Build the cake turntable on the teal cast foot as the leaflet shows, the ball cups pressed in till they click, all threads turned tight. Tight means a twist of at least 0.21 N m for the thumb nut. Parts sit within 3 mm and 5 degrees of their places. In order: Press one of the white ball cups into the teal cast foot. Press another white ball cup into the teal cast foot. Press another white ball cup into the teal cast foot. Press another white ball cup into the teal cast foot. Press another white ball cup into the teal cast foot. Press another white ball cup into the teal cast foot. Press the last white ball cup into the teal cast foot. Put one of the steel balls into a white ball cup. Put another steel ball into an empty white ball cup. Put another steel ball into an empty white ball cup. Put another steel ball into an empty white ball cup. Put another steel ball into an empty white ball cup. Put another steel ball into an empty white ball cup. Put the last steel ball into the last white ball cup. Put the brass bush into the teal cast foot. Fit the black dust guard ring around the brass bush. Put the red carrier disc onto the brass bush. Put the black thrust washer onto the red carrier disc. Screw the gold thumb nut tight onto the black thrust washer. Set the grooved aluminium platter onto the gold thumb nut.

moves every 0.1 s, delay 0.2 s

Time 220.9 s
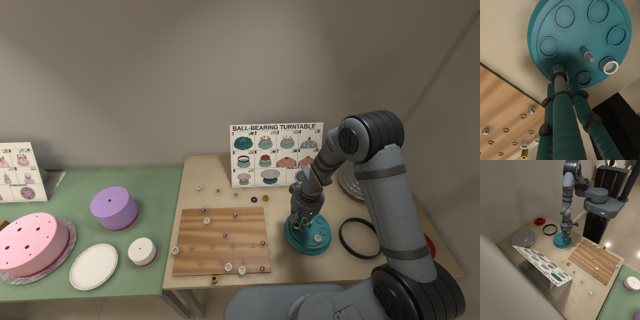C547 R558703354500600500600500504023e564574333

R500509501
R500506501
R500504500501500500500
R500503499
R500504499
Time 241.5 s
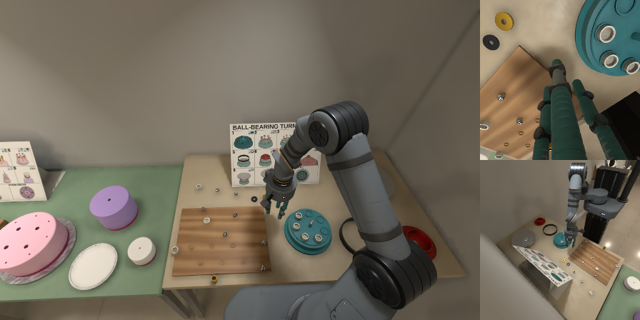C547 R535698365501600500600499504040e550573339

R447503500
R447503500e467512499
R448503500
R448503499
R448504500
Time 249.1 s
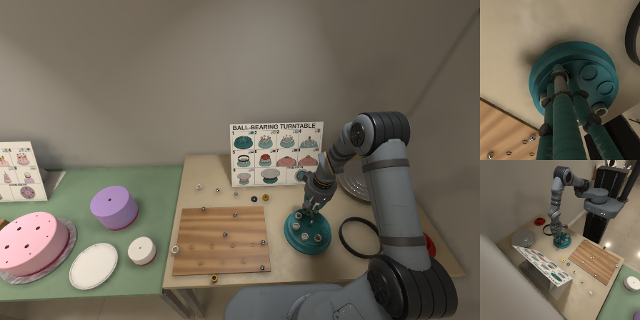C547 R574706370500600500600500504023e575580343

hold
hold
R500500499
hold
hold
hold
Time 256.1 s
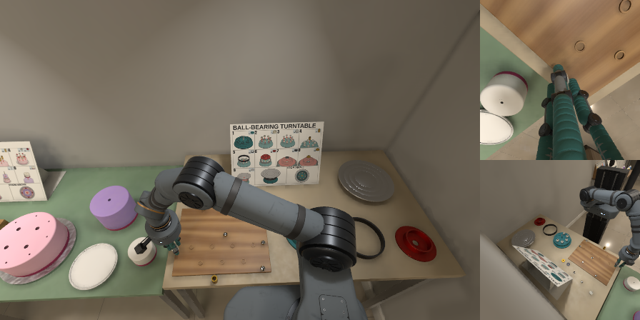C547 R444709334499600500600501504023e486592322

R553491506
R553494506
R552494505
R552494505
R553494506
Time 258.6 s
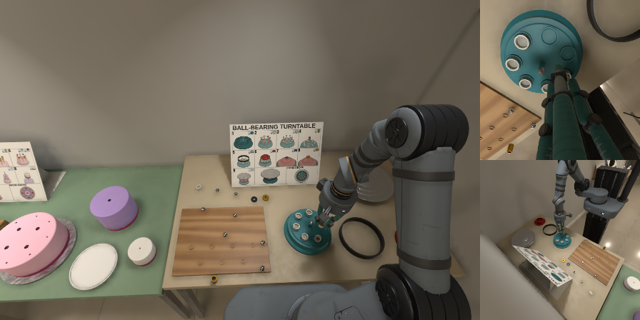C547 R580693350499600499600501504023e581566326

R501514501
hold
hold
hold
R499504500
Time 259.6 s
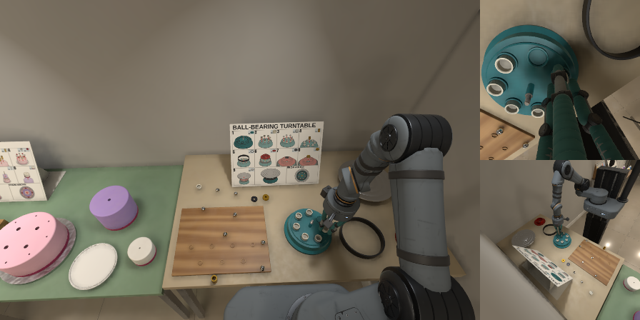C547 R585704351500600500600500504023e584574332

R500505500
R500506500
R500508500
R500510500
hold
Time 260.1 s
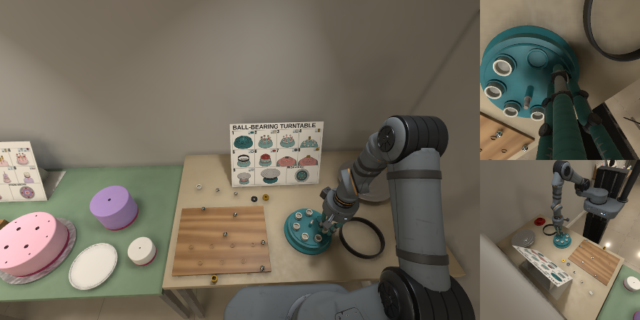C547 R585706351500600500600500504023e585576334

R500508500
R500503500
R500499500
R500498500
hold
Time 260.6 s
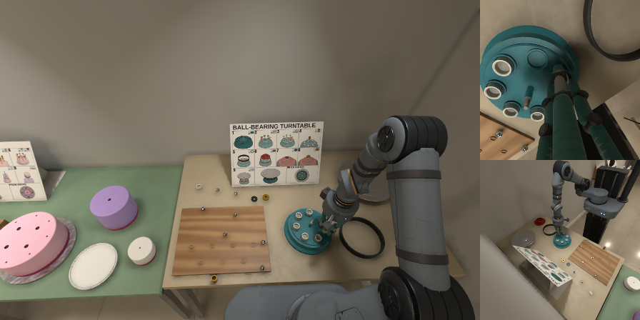C547 R585706351500600500600500504023e584576334

hold
R500500500
hold
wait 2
R500500500500500500511
hold
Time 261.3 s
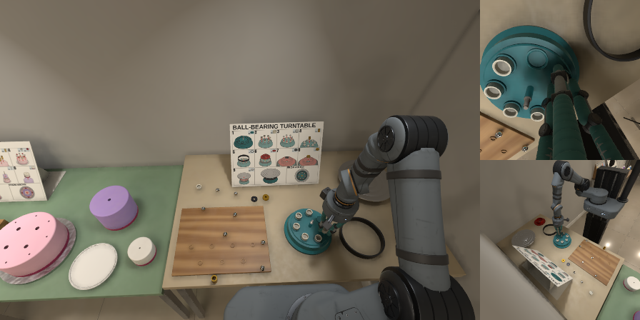C547 R585706351500600500600500504023e584576333

hold
hold
hold
hold
R500494500
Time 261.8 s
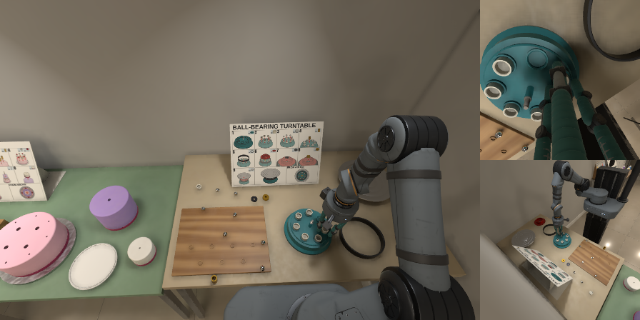C547 R585706351500600500600500504034e584576333

R499480500
R495469502500501500505
R484465507500504501500
R471471512500508501500
R460486518500510501500
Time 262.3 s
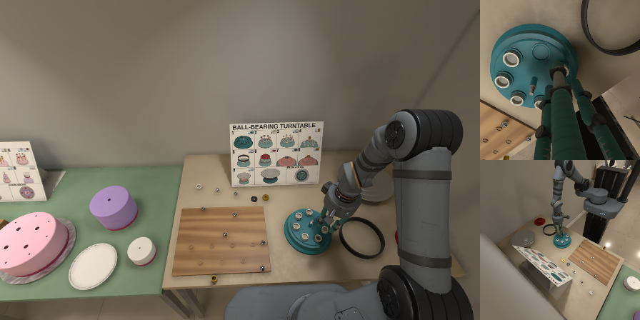C547 R583696352500600501600500502036e583569329

R453499521500511501500
R451505522500511501500
R452506522500511502500
R453505521501510502500
R453505520501510502500
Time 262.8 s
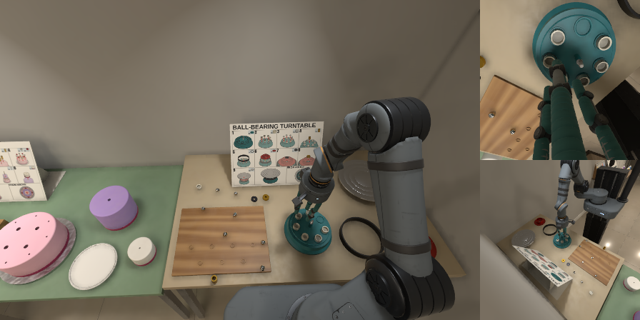C547 R558692363498600501598502481039e566567334

R453506521501511502500e471511513
R453506521501511501500e471513510
R453506521501510501500e470513511
R453505521501510502500
R453506521501511502500
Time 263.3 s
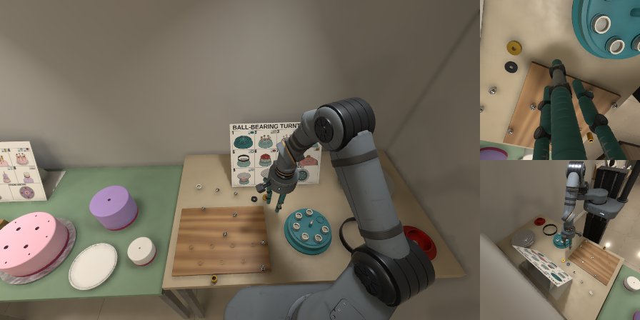C547 R535695373497600502593504464039e553572340

R453506521502511502500
R453505521502510501500
R453505521502510501500
R453506521501510502500
R453506521501511502500
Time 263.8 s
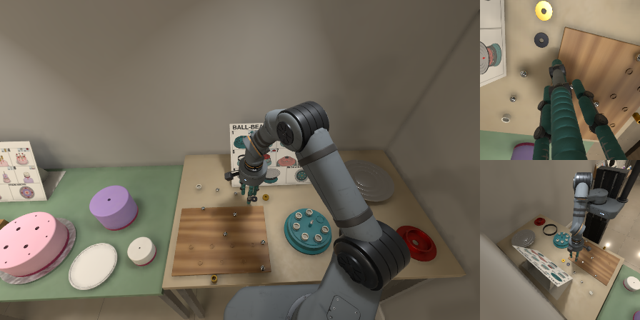C547 R507698385495600505583507444039e532581348

R453505522502511501500
R452505521502510501500
R452506521502510502500
R453506522502510502500
R454506522502511501500
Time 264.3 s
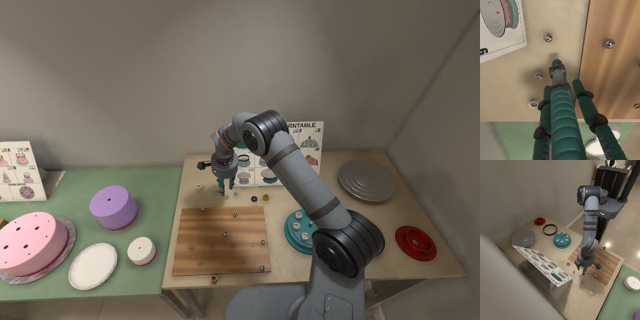C547 R481701396494600507570509429039e514592354

R455506521502510501500
R458507519502509502500
R465508516502508502500
R475510512501506501500
R484509508
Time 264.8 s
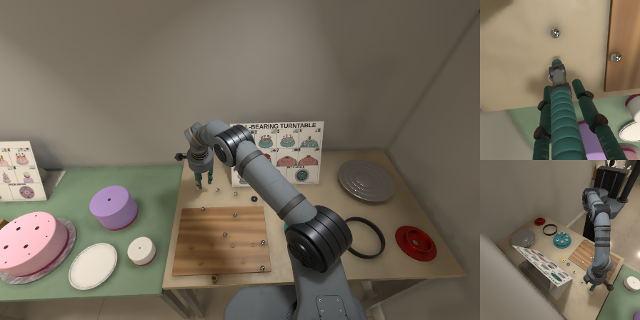C547 R458705406494599509555511417039e496606358

R493506504
hold
hold
R500499501501500500500
hold
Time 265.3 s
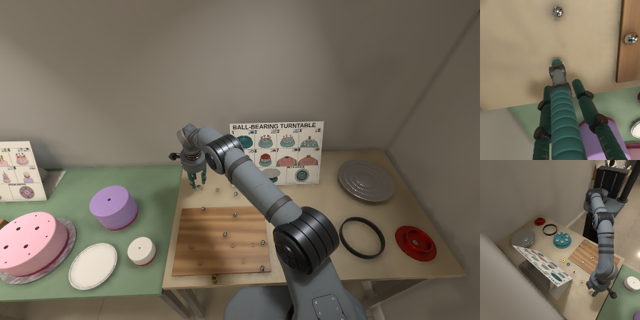C547 R454708408494599510553512416039e492612358

hold
R501509501
R502517502499500500500
R501521502498500499500
R499519503
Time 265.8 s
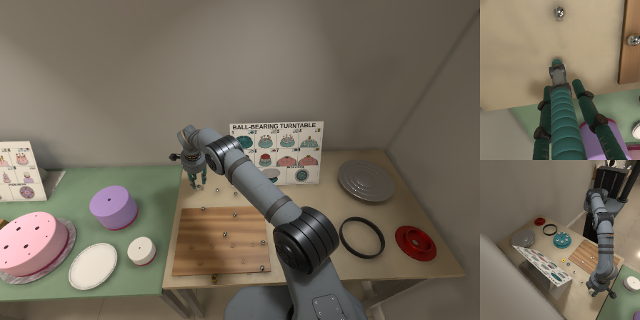C547 R454710409494599510553512416039e492613358

R499515501
R500510501
hold
R500502501
hold
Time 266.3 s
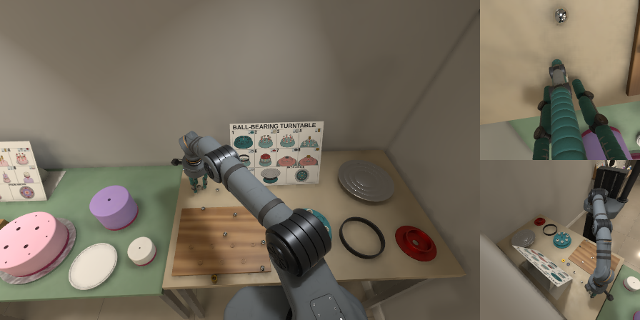C547 R454718409495599508553510416039e490623359

hold
R500499500500500500474
hold
R500500500
hold
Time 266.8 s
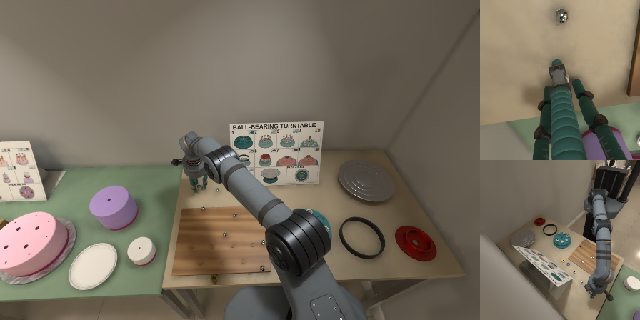C547 R454718409495599509553510416034e490623358

hold
hold
hold
hold
hold
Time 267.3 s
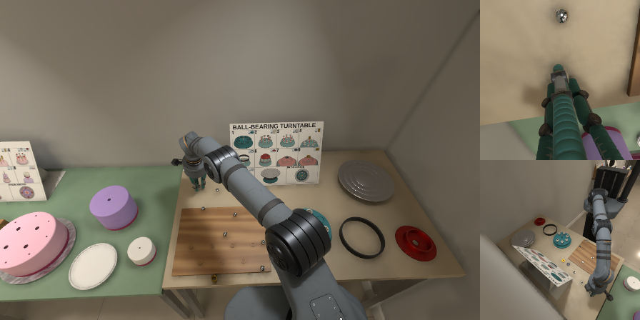C547 R454718409495599509553510416023e490623358

hold
R503486498
R508473496
R524471491e524460500
R539479484
R548486481
R551491481
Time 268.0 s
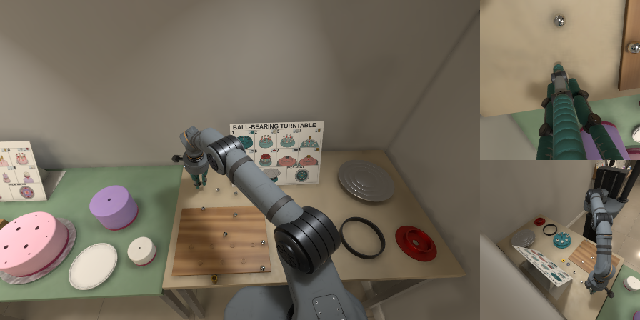C547 R458710408495599510553511416023e495611358

R551494481
R551495481
R551494481
R551494482
R550494482
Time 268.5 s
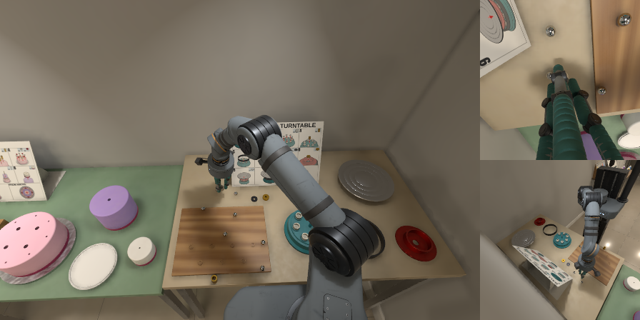C547 R488704397494599510553511416023e520590353

R550494481
R550494481
R551494482e537486487
R551494482
R550494482
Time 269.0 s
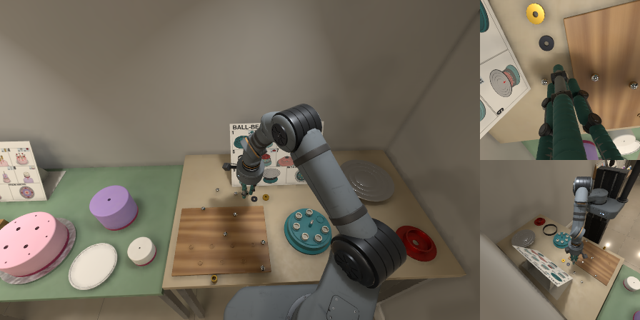C547 R515700387494599509553511416023e539580347

R549494482
R550494482
R550494482
R550494482
R550494482
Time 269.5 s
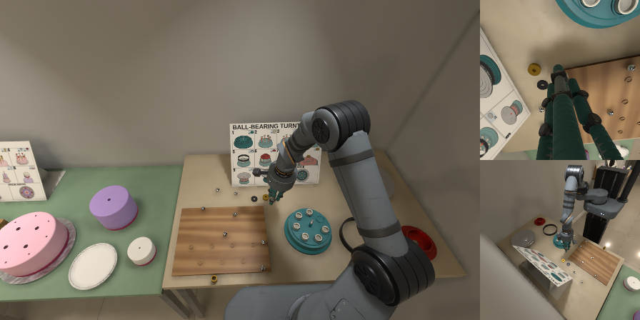C547 R542697377494599509553511416023e559573340

R550494482
R550495482
R550497482
R546503483
R539510486
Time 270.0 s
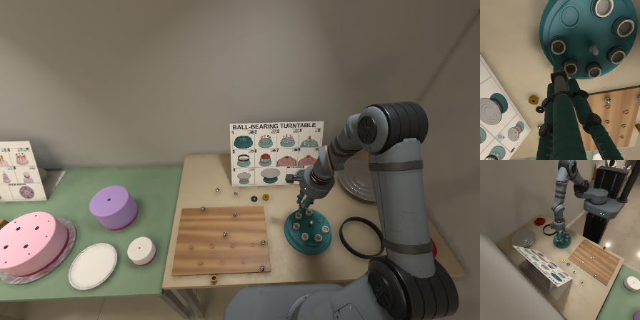C547 R569694368494599509553511416023e578569332

R524517491
R511520496
R503513499
hold
hold
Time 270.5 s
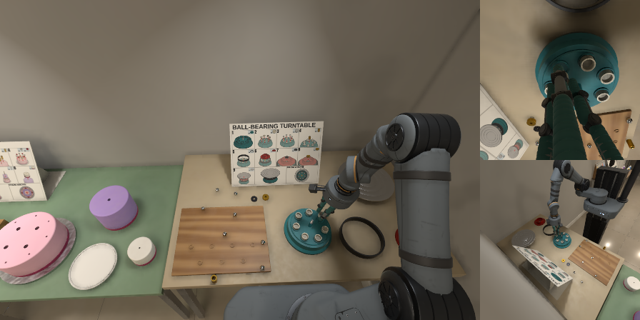C547 R584700363494599508553510416023e586573331

R500500500
hold
R500503501499500501500
R500506501497500502500
R500508501497501502500
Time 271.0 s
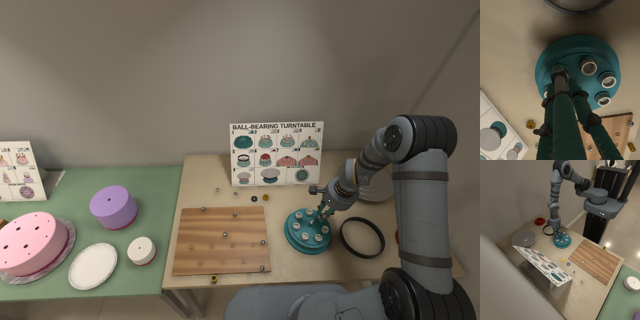C547 R584701363495599508553510416023e586574331

R500507501498500501500
R500505500
R500504499
R500504500
R500505501
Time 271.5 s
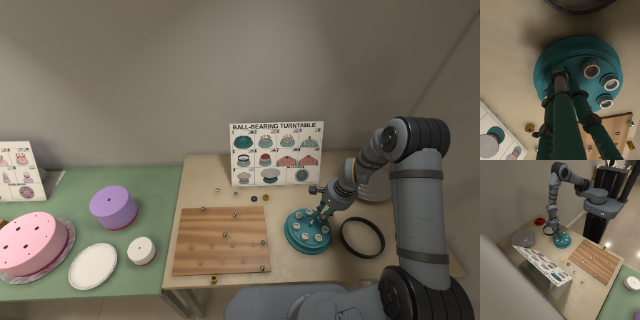C547 R584705363492600504553508416023e587578334

R500507501
R500509501
R499509501
hold
R499506501
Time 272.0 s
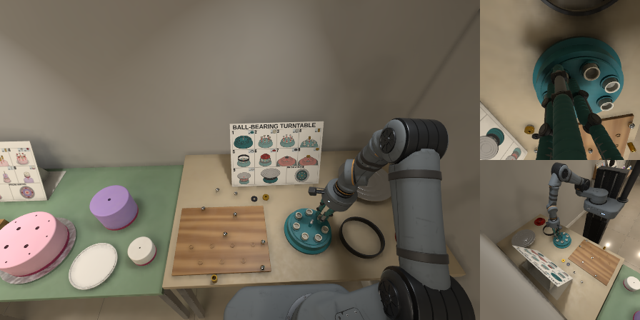C547 R584706364493600505553508416023e587579336

R499501501
R499498501
hold
hold
R500500500500500500500
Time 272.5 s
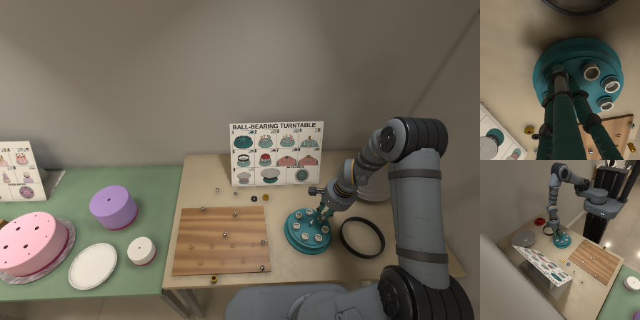C547 R584705363493600504553508416023e587578335

hold
hold
hold
R500500500500500500512
hold
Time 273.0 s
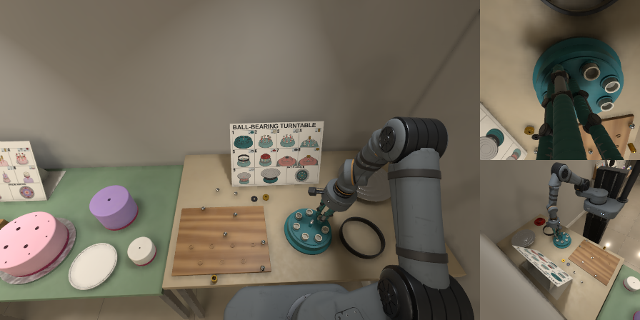C547 R584705363493600505553508416023e587578335

hold
hold
R500499499
R499487499500500501500
R498472498500500501505
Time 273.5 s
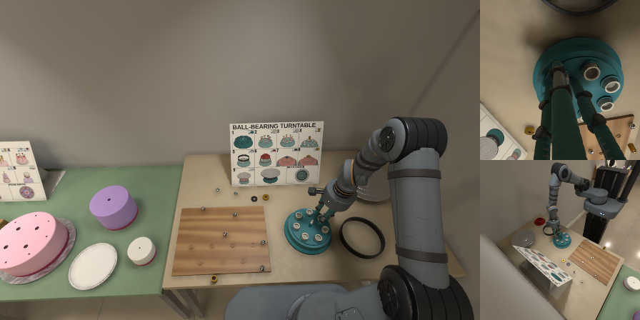C547 R584705363493600505553508416035e587578335

R486468494
R470472488499500499500
R457482485498500498500
R450492484498500498500
R448498483498500498500
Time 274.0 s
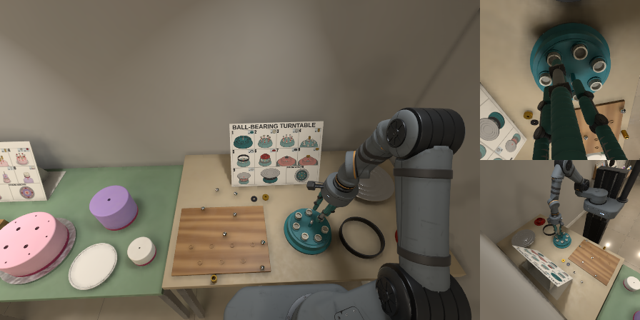C547 R575692359493600505553508415040e578565328

R448498483e462495496
R448497483498500499500
R449497482498500499500
R449501483499500499500
R449506484499500499500
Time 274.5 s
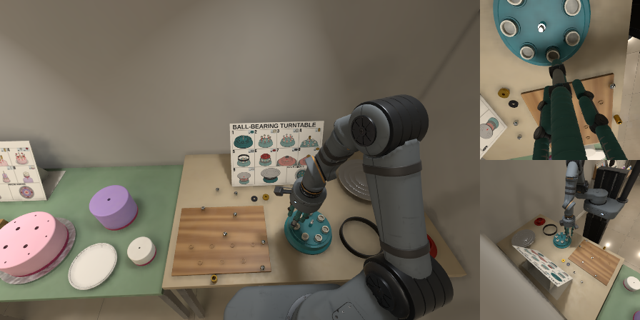C547 R550690351496600503553504415040e561562327

R458516486498500499500
R469527489498500499500
R483531494
R493527498500500500500
R499516500
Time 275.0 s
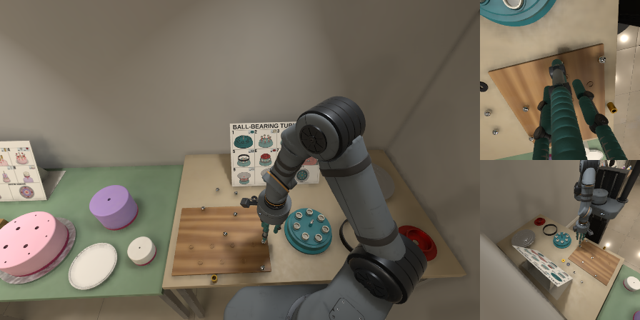C547 R526698342500600500553500415040e536569330

R500506500
hold
hold
R501509500500500500493
R501518500
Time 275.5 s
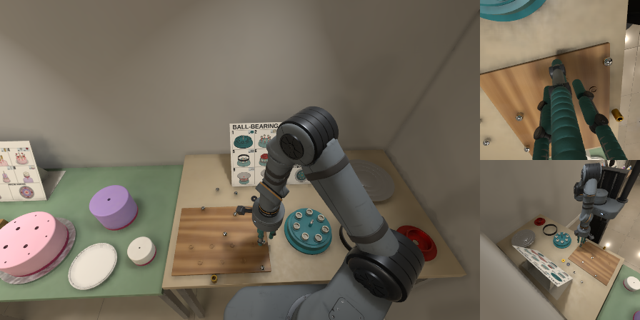C547 R525704342500600500553500415040e534573332

R501521500
R500519501
R500516500
R500511500
R500505500
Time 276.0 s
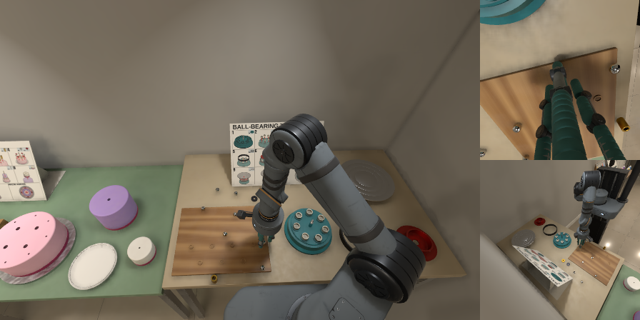C547 R525713342500600500553500415033e531582336

hold
hold
R500500500500500500479
hold
hold
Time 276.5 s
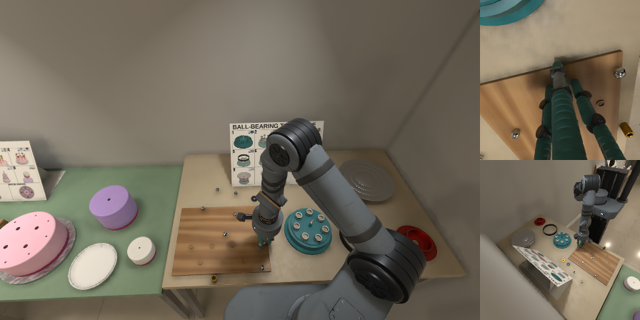C547 R525715342500600500553500415033e530583337

hold
hold
hold
hold
R501500500500500500493
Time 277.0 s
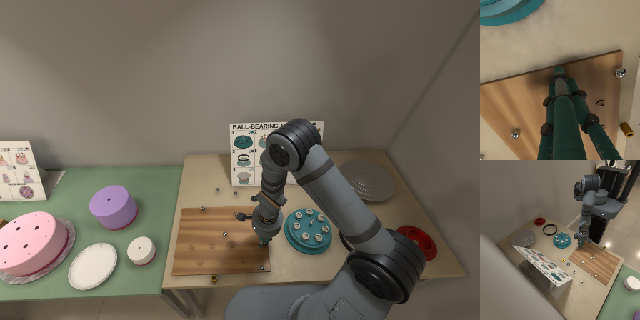C547 R525715342500600500553500415018e530583337

R501500500500500500504
hold
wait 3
R501486500e508489492
R506472502e520476484
R520468506e532473487
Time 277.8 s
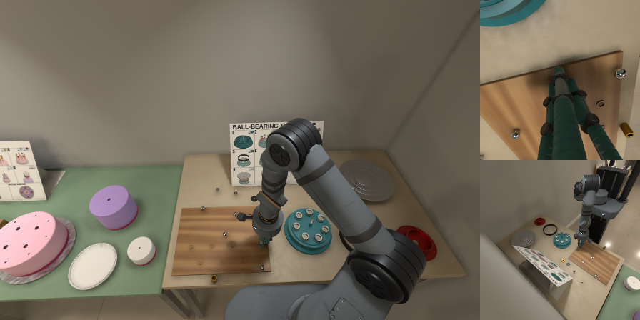C547 R526715342500600500553500415017e530583337

R535471511
R544477516
R547483517
R546487516
R542491515
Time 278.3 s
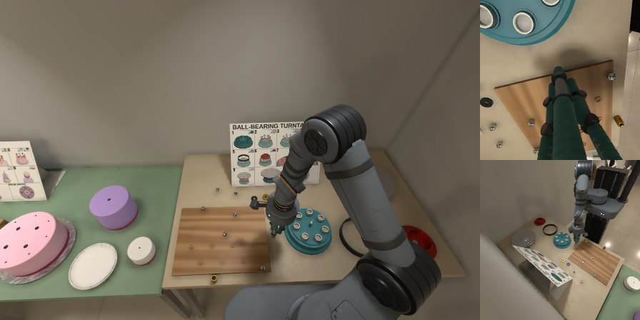C547 R541700348499600500553500416017e552569332

R531500512
R519509507
R509508503
R502503501
hold
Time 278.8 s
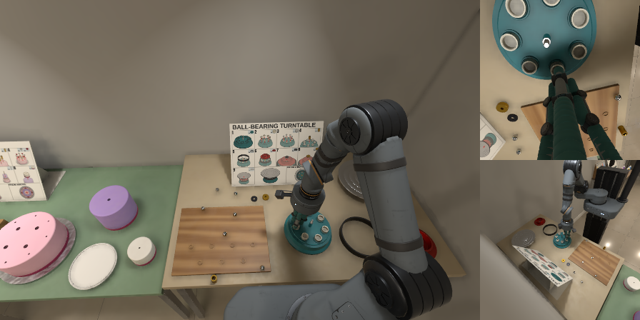C547 R558699354500600500553500415017e563570335

hold
R499504501
R499508501
R500508501
R500506500
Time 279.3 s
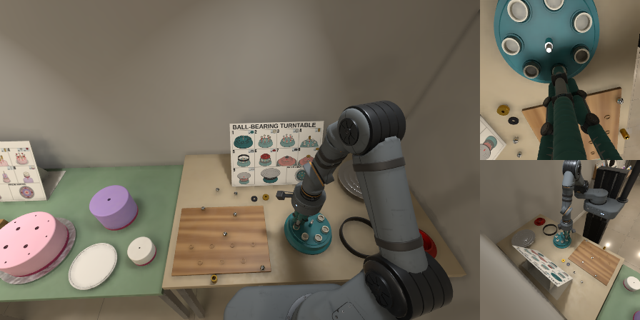C547 R558700354500600500553500415017e563570335

hold
R500501500500500500513
hold
hold
hold
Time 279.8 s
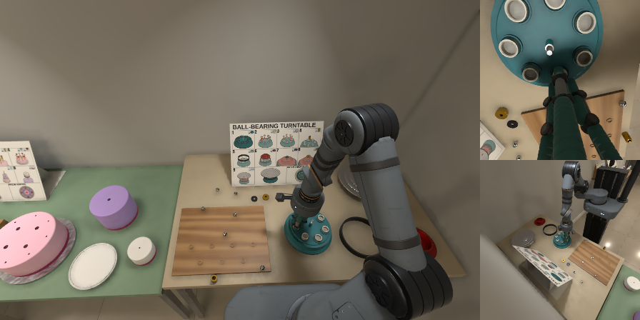C547 R558703354500600500553500415017e563573337

hold
hold
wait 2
R497486501
R490474503500500500509
R474480508
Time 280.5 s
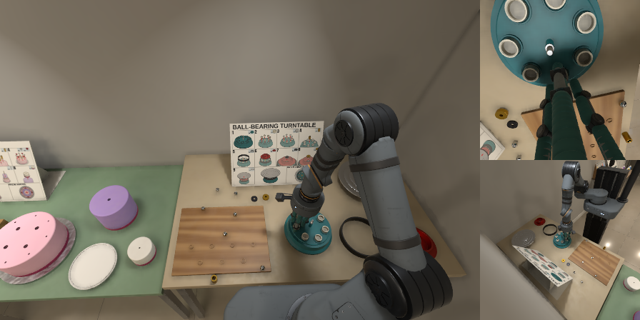C547 R558703354500600500553500415031e563573337

R458493513
R449502516
R447506517
R448506516
R449506515e465514510
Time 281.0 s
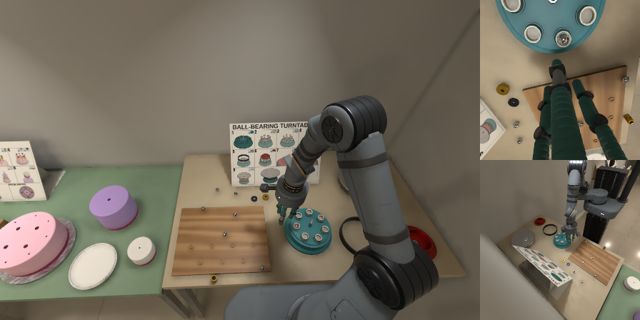C547 R539696360500600500553500415040e548570337

R448506516e467515507
R448506516
R452507515
R457508514
R468510510
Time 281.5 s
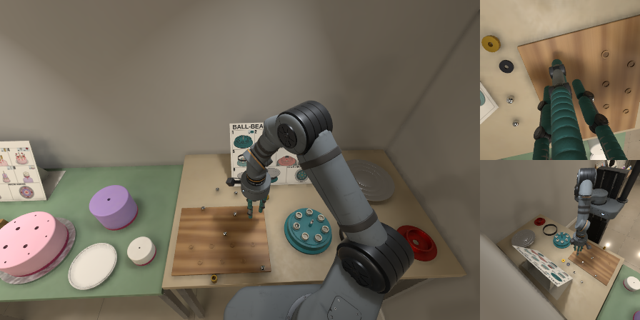C547 R513699367501600499553499415040e532576342

R479511507
R490507504
R497502501
hold
hold
